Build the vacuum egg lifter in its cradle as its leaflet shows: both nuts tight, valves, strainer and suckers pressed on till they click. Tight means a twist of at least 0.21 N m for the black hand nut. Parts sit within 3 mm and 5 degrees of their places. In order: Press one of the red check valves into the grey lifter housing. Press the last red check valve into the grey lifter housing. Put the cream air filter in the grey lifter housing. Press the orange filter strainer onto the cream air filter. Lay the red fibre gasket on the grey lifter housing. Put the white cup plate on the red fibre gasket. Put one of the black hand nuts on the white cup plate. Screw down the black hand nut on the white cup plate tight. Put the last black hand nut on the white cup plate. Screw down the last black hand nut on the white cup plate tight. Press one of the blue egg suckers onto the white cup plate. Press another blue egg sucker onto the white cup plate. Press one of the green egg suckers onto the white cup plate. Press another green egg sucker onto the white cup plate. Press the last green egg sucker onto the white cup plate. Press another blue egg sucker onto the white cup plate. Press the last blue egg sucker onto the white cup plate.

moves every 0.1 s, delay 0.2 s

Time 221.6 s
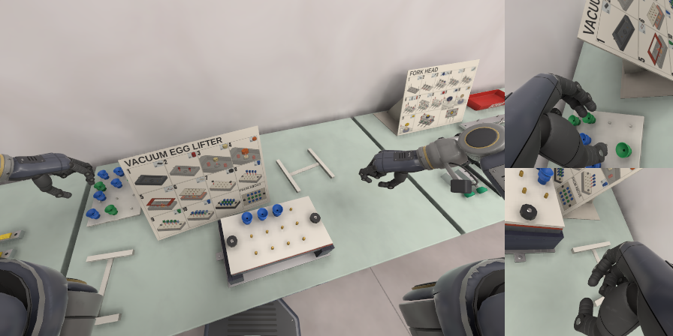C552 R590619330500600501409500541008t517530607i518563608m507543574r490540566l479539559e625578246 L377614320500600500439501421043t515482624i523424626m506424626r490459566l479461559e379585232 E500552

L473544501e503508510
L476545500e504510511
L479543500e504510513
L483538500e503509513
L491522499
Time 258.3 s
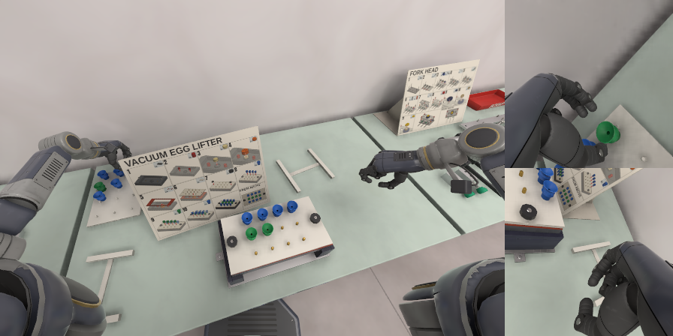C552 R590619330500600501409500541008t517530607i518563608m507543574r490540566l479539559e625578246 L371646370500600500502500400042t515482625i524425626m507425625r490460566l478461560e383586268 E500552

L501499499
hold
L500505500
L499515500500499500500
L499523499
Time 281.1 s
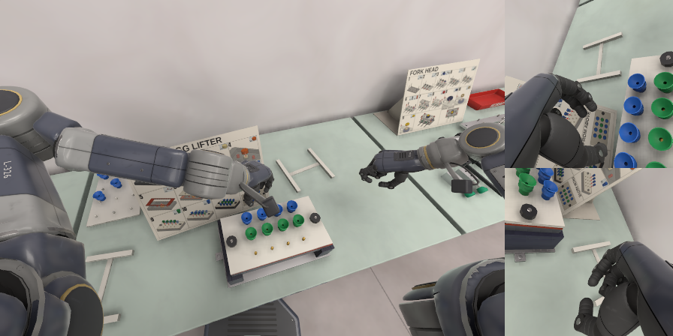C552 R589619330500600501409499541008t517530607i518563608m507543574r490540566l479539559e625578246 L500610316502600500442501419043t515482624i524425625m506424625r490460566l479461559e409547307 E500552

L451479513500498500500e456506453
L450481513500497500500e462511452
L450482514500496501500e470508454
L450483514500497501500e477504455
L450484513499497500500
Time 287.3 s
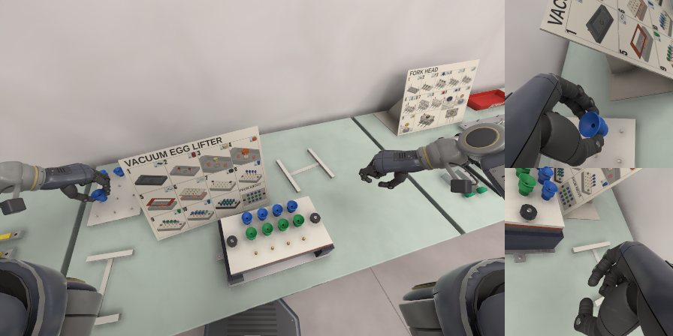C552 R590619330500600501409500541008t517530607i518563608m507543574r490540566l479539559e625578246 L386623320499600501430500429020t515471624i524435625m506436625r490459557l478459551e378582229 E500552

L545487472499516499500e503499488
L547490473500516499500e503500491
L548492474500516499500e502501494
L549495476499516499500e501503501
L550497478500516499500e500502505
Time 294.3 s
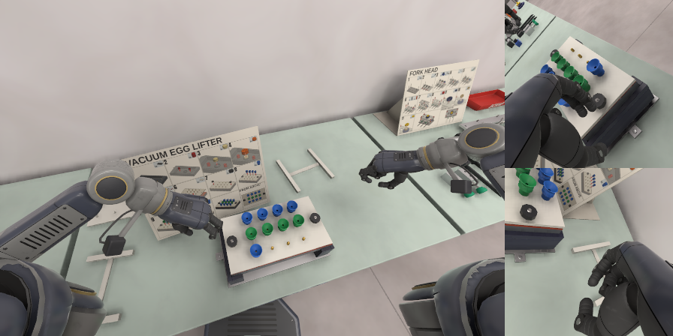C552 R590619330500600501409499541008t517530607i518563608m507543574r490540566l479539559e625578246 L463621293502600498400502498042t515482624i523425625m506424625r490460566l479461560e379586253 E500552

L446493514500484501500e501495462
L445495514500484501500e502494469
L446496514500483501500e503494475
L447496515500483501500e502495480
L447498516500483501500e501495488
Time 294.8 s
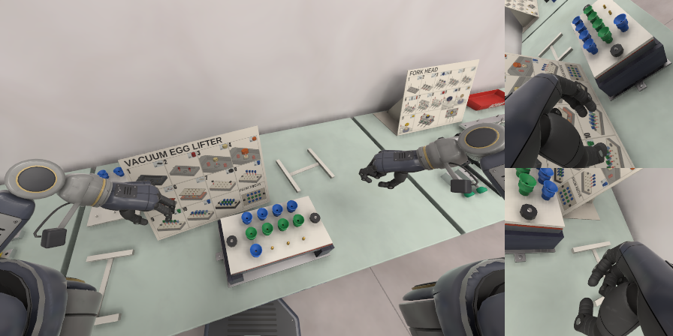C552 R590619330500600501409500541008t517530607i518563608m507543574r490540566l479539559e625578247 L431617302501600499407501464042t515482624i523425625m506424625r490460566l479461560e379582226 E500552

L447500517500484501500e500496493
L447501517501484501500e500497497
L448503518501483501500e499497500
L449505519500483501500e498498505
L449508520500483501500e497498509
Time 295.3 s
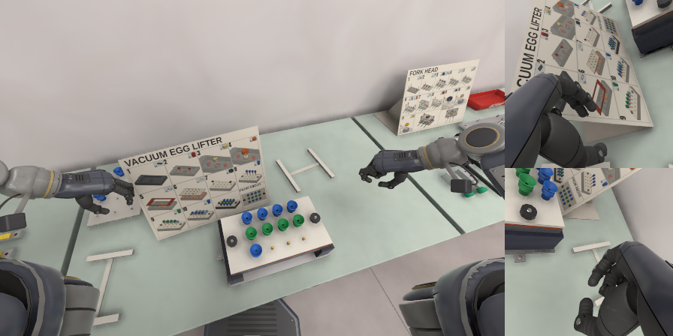C552 R590619330500600501409500541008t517530607i518563608m507543574r490540566l479539559e625578247 L402617311501600499423501436042t515482624i523425625m506424625r490460566l479461560e379580222 E500552

L450511521501483501500e497500511
L452514522501483501500e497502514
L455518524500483501500e497502518
L458523525500483501500e498504521
L460527526501484501500e499507523
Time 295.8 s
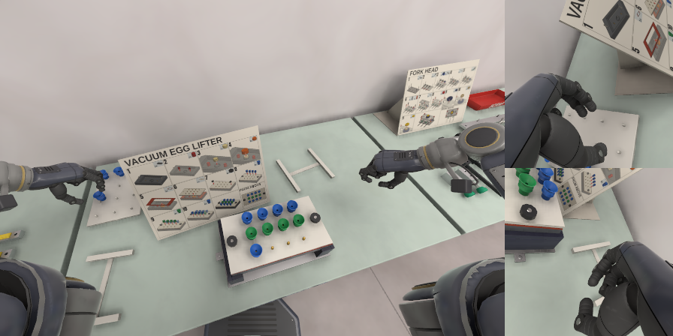C552 R590619330500600501409500541008t517530607i518563608m507543574r490540566l479539559e625578247 L377622322501600500444500417042t515482624i523425625m506424625r490460566l479461560e378580227 E500552

L465532526501486501500
L470536526501489502500
L478536524501494502500
L485533519
L493520511
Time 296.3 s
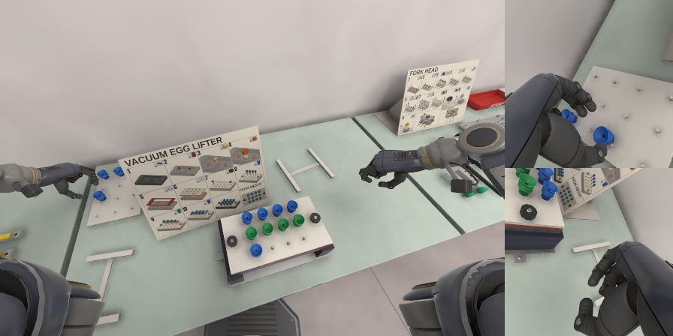C552 R590619330500600501409500541008t517530607i518563608m507543574r490540566l479539559e625578246 L357639336500600500467500406042t515482624i523425625m506424625r490460566l479461560e378584240 E500552

hold
hold
L501499498500500500500
hold
hold
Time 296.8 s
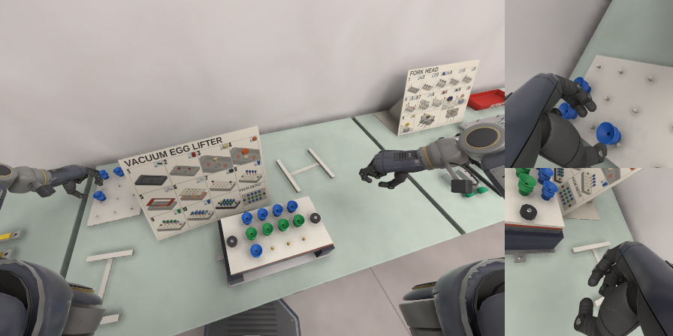C552 R590619330500600501409500541008t517530607i518563608m507543574r490540566l479539559e625578246 L354646340499600500467500405042t515482624i523425625m506424625r490460566l479461560e379588248 E500552

hold
hold
L501499499
L502498498
hold
hold
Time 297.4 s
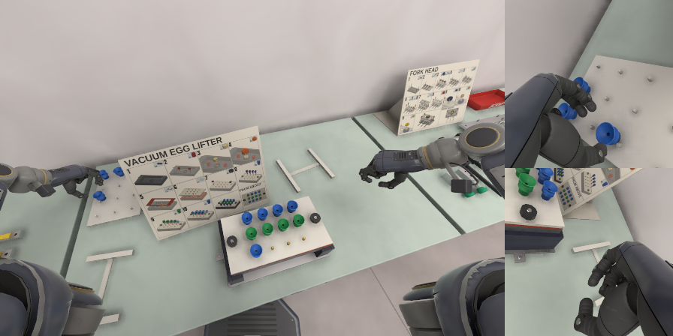C552 R590619330500600501409500541008t517530607i518563608m507543574r490540566l479539559e625578246 L354646340500600500467500405042t515482624i523425625m506424625r490460566l479461560e379588248 E500552

hold
L499511499e501501503
L497521499
L498525499500499500500
L499523500t500496500i500504500m500504500
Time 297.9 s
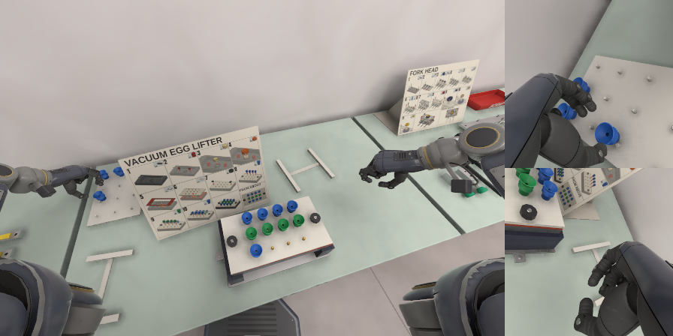C552 R590619330500600501409500541008t517530607i518563608m507543574r490540566l479539559e625578246 L355648339500600500467500405042t515482624i523425625m506424625r490460566l479461560e379588248 E500552

L500516499t500488500i500512500m500511500
L500506499i500512500m500511500
Lt500489500i500511500m500511500
Lt500502500i500500499m500505500
Lt501497499i500503499m500501500
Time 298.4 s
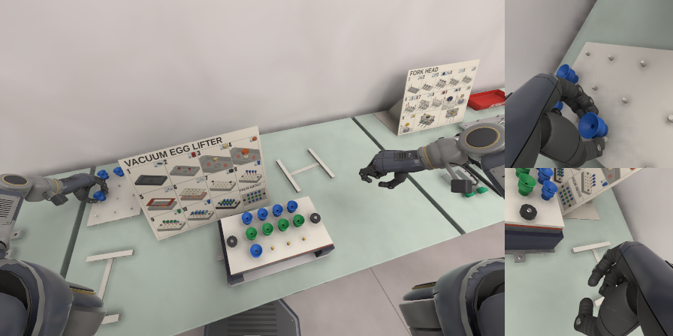C552 R590619330500600501409500541008t517530607i518563608m507543574r490540566l479539559e625578246 L354658339500600500468500405024t515473624i523434626m506433625r490460566l479461560e382592251 E500552

Lt502488496i499506498m500503498r500500498l500500498
L501498498t502483495i499508498m499504497r500500497
L501489492t501485496l501500497
L503478484500501500500i499509498m500506498r500500497
L512472473500505500500r500500497l501499497e495492468
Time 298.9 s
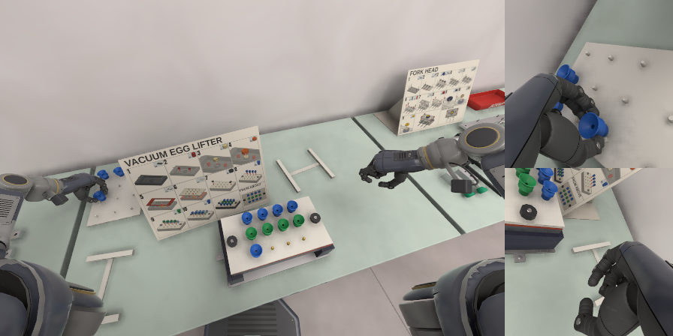C552 R590619330500600501409500541008t517530607i518563608m507543574r490540566l479539559e625578246 L354658339500600500468500405021t515472624i524435625m506436625r490460564l479461558e382592251 E500552

L522471466500509500500t502486496e497493462
L530473466500512500500t502484496i498510497m499507497r500500497l500500498e500495464
L536476470500514499500t502482495i498511497m499508497l500500498e502496469
L541478473500515499500t502481494r500499497l500500498e503496474
L543479475500515500500i498511496l500499498e504497477
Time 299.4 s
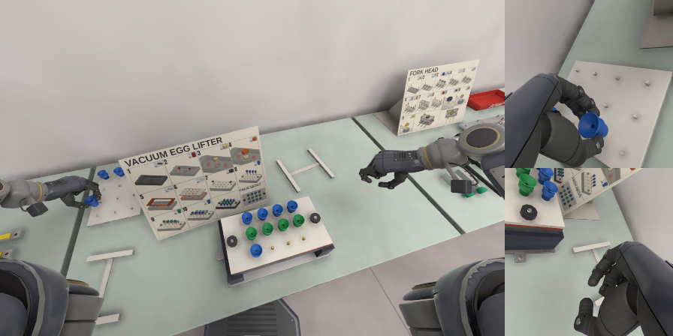C552 R590619330500600501409500541008t517530607i518563608m507543574r490540566l479539559e625578246 L362645326499600501457500410021t515472624i524436626m506436625r490460560l479460554e380589234 E500552

L544480477499515500500e503496481
L546482478499515499500r500499499l500499499e503497485
L547483480500515499500e503498488
L548484481500515499500e502497490
L549485482499515499500r500499499l500499499e505508496
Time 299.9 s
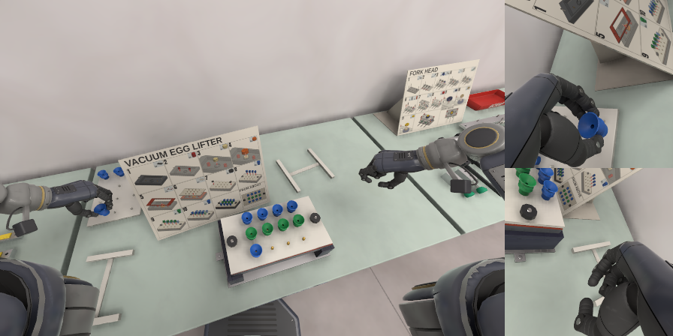C552 R590619330500600501409500541008t517530607i518563608m507543574r490540566l479539559e625578247 L386634313499600500434499425020t515471624i524436625m506436625r490459557l478459552e382587221 E500552

L548485483499515499500e509520502
L548486484500515499500
L549488485500515499500
L550489485500515500500
L550489485500514500500
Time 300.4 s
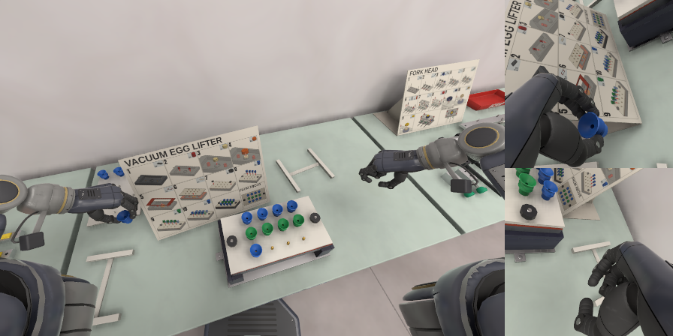C552 R590619330500600501409500541008t517530607i518563608m507543574r490540566l479539559e625578247 L412625304499600501416500446020t515471624i524436625m506436625r490458556l478458551e386592218 E500552

L550490486499514499500e493498518
L550491486499515499500e491496525
L550492487500515500500e492498531
L550493488500514499500e494500539
L551494488500514499500e496500547
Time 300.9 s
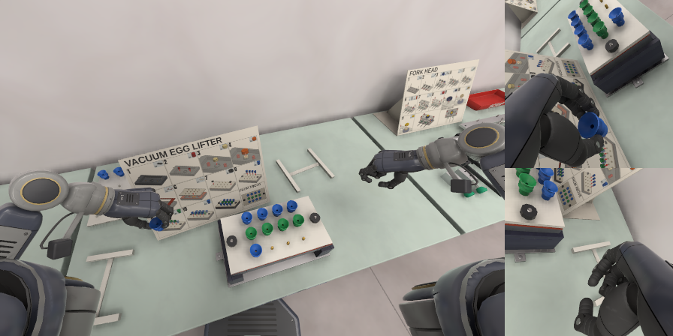C552 R590619330500600501409500541008t517530607i518563608m507543574r490540566l479539559e625578247 L440620297499600500404499471020t515471624i524436625m506436625r490458556l478458551e383592227 E500552

L551494488500515499500e500500555
L551496489500515499500e506500562
L551498490500514500500e513500566
L552499490500514500500e522500569
L552501491501514499500e531500566
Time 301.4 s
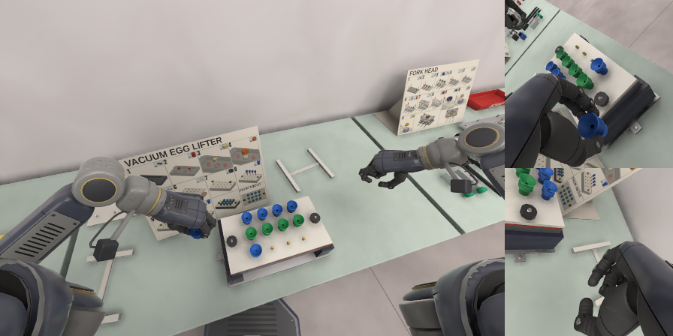C552 R590619330500600501409500541008t517530607i518563608m507543574r490540566l479539559e625578247 L470617291499600500400499501020t515471624i524436625m506436625r490458556l478458551e383591262 E500552

L552505492501514499500e538501561
L551508493500514499500e544501554
L549513495500511499500
L547518497500508499500
L538523500t501482495r499499500
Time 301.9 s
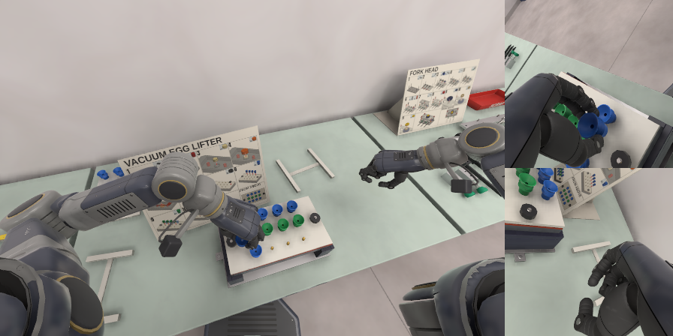C552 R590619330500600501409500541008t517530607i518563608m507543574r490540566l479539559e625578246 L496619287499600500403499525020t515471624i524436625m506436625r490458556l478458551e399591290 E500552

L527525502
L514517501501500499500
hold
hold
hold
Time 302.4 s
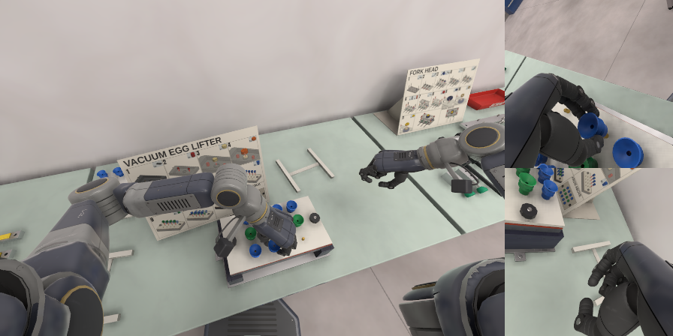C552 R589619330500600501409499541008t517530607i518563608m507543574r490540566l479539559e624578246 L514630287499600500406499533020t514471624i524436625m506436625r490457556l478458551e416595300 E500552

hold
hold
L498500500
hold
hold
hold
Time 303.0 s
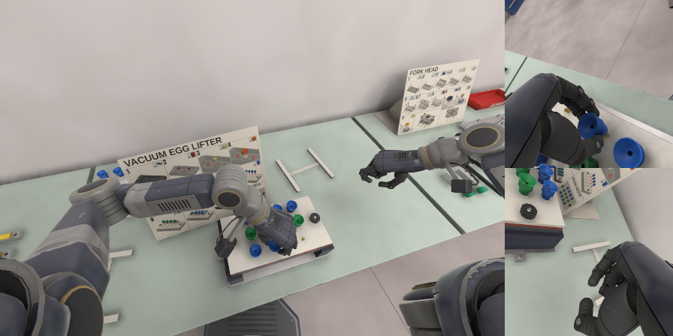C552 R589619330500600501409499541008t517530607i518563608m507543574r490540566l479539559e625578246 L514630288500600501405500533020t514471624i524436625m506436625r489457556l478458551e415596299 E500552

L497499500
L496500501
L497503501
L499507500t501481494i498511497m500509496
L499508499
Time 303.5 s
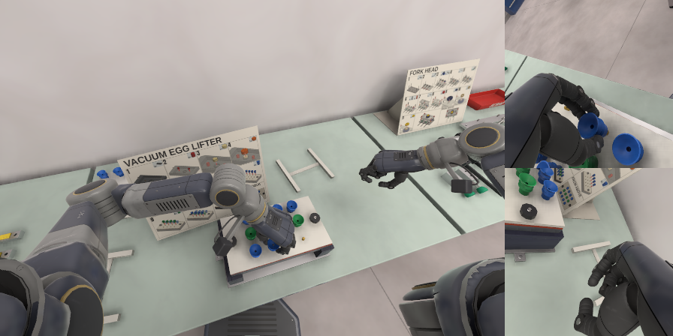C552 R589619330500600501409499541008t517530607i518563608m507543574r490540566l479539559e625578246 L513630288500600500405500533020t514471624i524436625m506436625r489457556l478458551e415596299 E500552

L499508499
L499508499e499500499
L499508499
hold
hold
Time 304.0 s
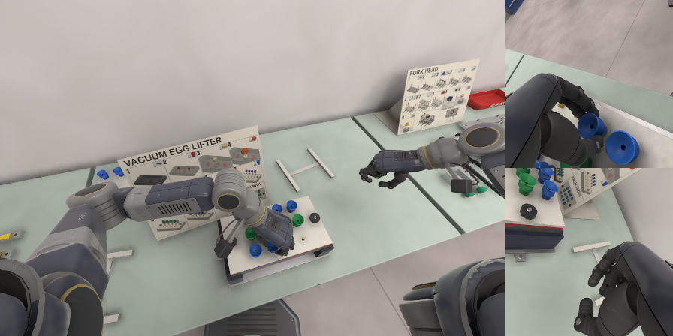C552 R589619330500600501409499541008t517530607i518563608m507543574r490540566l479539559e625578246 L513634288500600500405500533020t514472624i524436625m506437624r489457556l478458551e414597298 E500552

hold
L499501499
L499498499
L499498499
hold
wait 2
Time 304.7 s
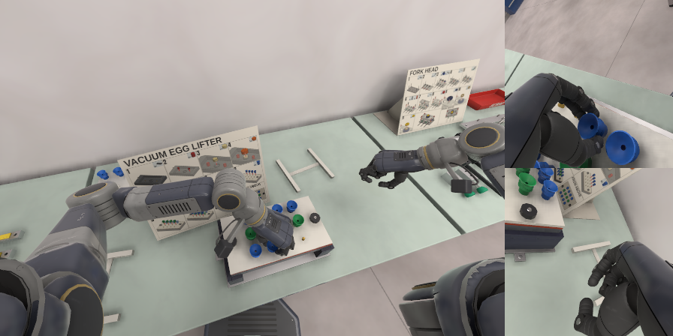C552 R589619330500600501409499541008t517530607i518563608m507543574r490540566l479539559e625578246 L513634288500600500405500532020t514472624i524437625m506437624r489457556l478458551e414597298 E500552

Lt501485496i499508498m500506498
Lt500495499i500503499m500502499
Lt500501500i500499500m500499500
Lt500502500i500498500m500498500
Lt500503500i499497500m500497500
Lt500504500i500496500m500496500
Lt501507500i500492500m500493500r500502503l501502504
Lt501505500m500493500r501503504l500501503
Lr500502506l501502506
Ll500501503
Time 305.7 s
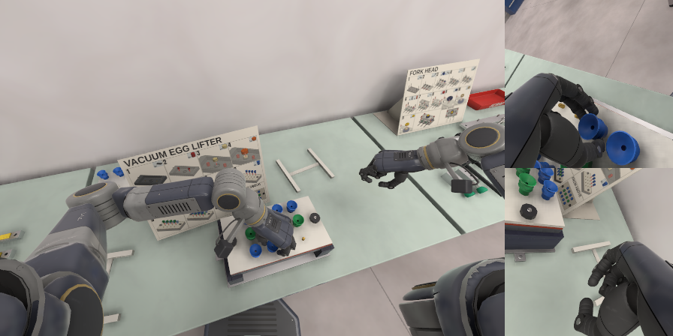C552 R589619330500600501409499541008t517530607i518563608m507543574r490540566l479539559e625578246 L513634288500600500405500533035t514479624i524429626m506429625r490458558l478459553e414597298 E500552

L498497500l500500503
L496487501r500500502l500500502
L491477503t500501500i500498500m501498500
L478475510500497500500r500500502
L464476517500493500500r500500502l501500501
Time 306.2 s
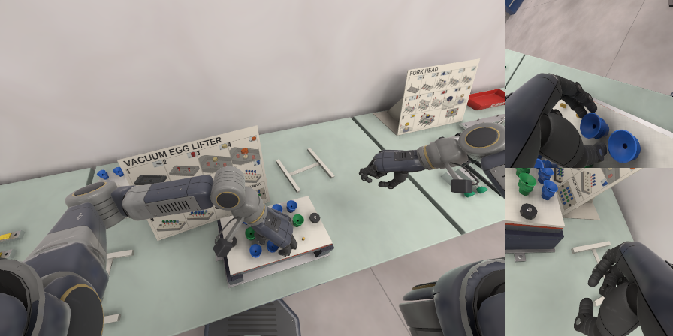C552 R589619330500600501409499541008t517530607i518563608m507543574r490540566l479539559e625578246 L513631289500600501405499532040t515481624i524426626m506426625r490460563l478460557e414596298 E500552

L457476520500489500500e463489478
L457475521500485500500e464486476
L458475521499483500500l500500501
L458475521500482501500
L458475521500482501500
